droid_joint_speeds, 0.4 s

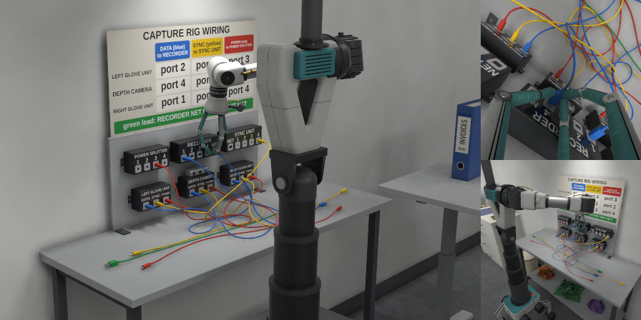R joints 81 53 -94 110 73 -78 -41, 584 -248 214, 14 -1 -99, -19 98 -4, 9, tips 0 -16 199, 8 5 197, -2 8 197. Torso joints 486. Base. Camera -1193 1428 843, 68 -69 -26, -71 -70 1

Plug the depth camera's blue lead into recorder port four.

[0.00, -0.06, 0.01, -0.10, 0.02, 0.00, -0.05, 0.95, 0.000, 0.000, 0.000, 0.002, 0.000, 0.002, 0.002, 0.004, 0.000, 0.000, 0.000, 0.000, 0.000]
